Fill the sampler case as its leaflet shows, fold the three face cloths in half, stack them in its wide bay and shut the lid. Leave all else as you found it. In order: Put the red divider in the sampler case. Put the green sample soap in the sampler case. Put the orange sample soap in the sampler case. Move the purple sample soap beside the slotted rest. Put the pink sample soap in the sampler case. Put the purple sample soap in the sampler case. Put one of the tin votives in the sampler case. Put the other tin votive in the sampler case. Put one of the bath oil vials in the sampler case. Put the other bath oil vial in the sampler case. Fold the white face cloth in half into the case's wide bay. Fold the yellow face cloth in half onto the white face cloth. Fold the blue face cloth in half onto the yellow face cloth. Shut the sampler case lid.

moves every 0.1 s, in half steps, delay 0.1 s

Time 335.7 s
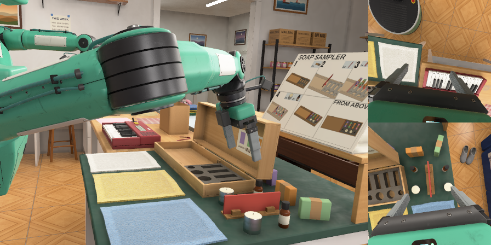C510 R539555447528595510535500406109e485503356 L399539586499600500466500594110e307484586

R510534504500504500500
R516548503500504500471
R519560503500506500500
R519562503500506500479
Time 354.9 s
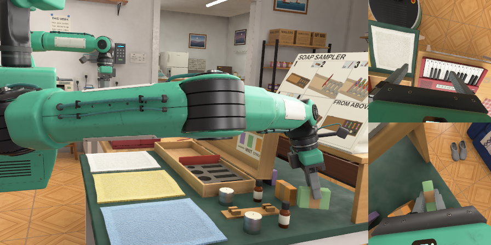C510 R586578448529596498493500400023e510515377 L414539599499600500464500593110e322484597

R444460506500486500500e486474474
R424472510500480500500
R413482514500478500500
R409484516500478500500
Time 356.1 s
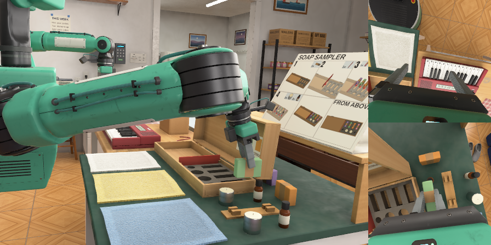C510 R546570475528596508527500404023e509506381 L414539599499600500464500593110e322484597

R466500590501494499500
R466500587500494500500
R466500587500494500500
R469502587500492500500
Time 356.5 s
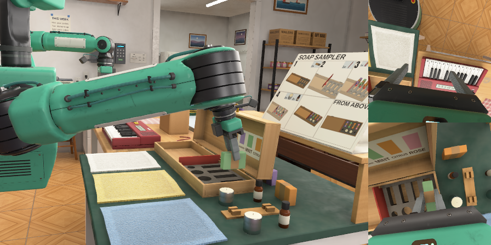C510 R539570495528596509531499405023e512505398 L414539599499600500464500593110e322484597

R471504584e504498581
R474508578503496500500e500500575
R480518565503496500500
R489526549
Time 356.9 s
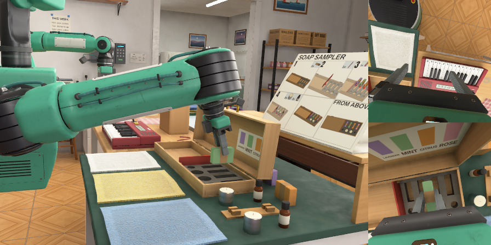C510 R533573512528596510535500406023e512506414 L414539599499600500464500593110e322484597

R495530530
R497528516
R499520504
R499512499
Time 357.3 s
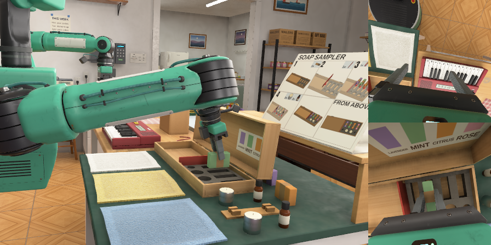C510 R533579517528596511535500406023e513509419 L414539599499600500464500593110e322484597

hold
hold
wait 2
R500502497
R501506499
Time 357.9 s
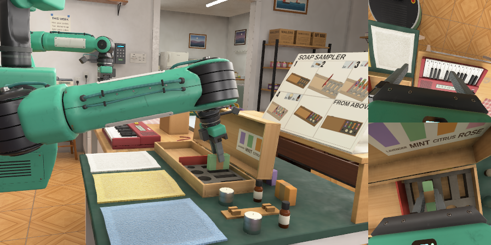C510 R532580517528596511535500406023e513510419 L414539599499600500464500593110e322484597

R501510499
R501512499
R500514497
R499516499
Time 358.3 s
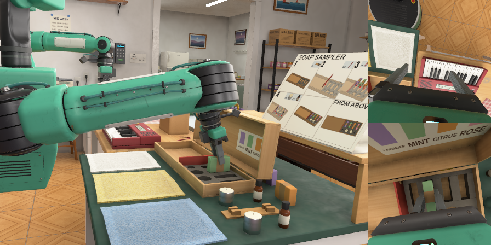C510 R533583517528596511535500406023e513512419 L414539599499600500464500593110e322484597

R499516499
R499514499
R498510496
R498508496
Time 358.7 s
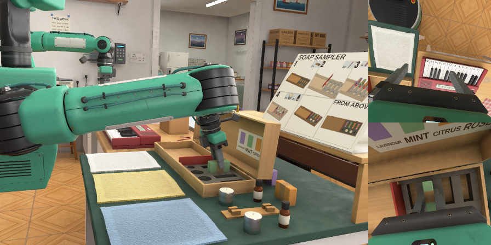C510 R533587517528596511535500406023e514513420 L414539599499600500464500593110e322484597

hold
hold
hold
R500504497500500500514
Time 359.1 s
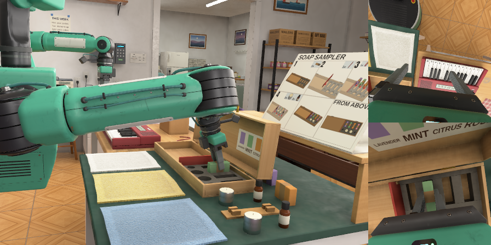C510 R533587517528596511535500406024e514513420 L414539599499600500464500593110e322484597

hold
hold
hold
hold
hold
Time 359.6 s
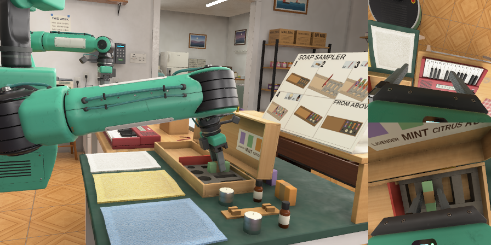C510 R533588517527596511535500406037e514514420 L414539599499600500464500593110e322484597

R499498499
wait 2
R497490497
R497478497
R496462496
R497450492500500500504
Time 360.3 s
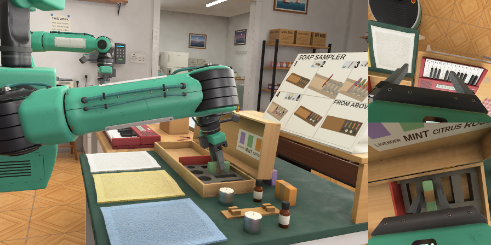C510 R532584517527596510535500406037e513512419 L414539599499600500464500593110e322484597

R500448479
R506454463500500500507
R515462444
R524472428500500500510
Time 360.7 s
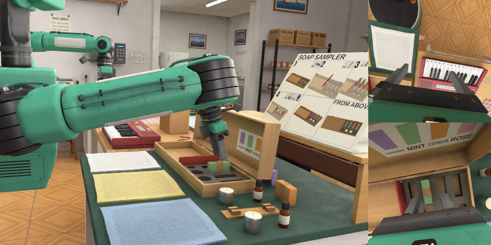C510 R533575511528596511535500406047e513507411 L414539599499600500464500593110e322484597

R529480419500502500500e496486429
R533488417500504500511e494492431
R536492417500506500500
R536496417500506500512
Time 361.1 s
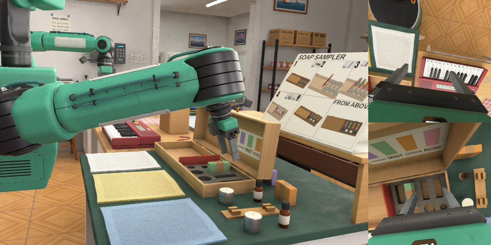C510 R541571492528596510533500405068e512506395 L414539599499600500464500593110e322484597

R539498417500506500500
R539500417500506500509
R539500422500506500500
R541500432499506499504
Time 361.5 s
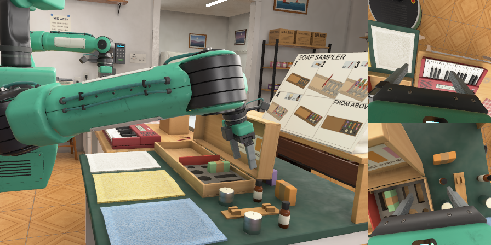C510 R550571475528596509529501404089e510508381 L414539599499600500464500593110e322484597

R547504453499506499500
R551508476e501506501
R555510495e508506521
R557510508e512510532
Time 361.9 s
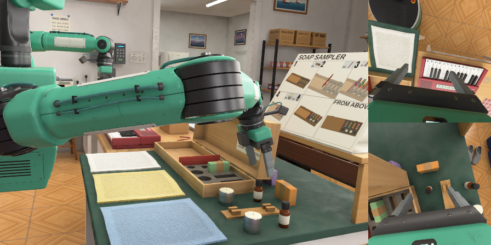C510 R560573469529596508526500403093e510510379 L414539599499600500464500593110e322484597

R555512514e514512539
R550512512
R537506509
R523502504
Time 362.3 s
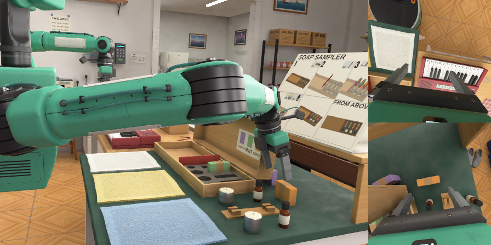C510 R571575472528596507526500403093e512512386 L414539599499600500464500593110e322484597

R510500501
hold
hold
hold
R503506500
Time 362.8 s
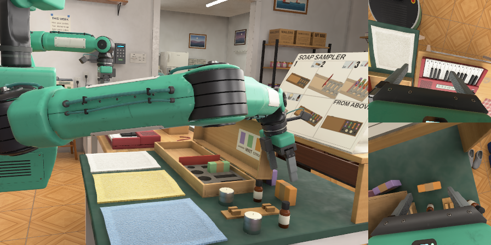C510 R574576473529595508526500403093e512512387 L414539599499600500464500593110e322484597

R506514500500500500497
R510528501
R513538503
R513540503
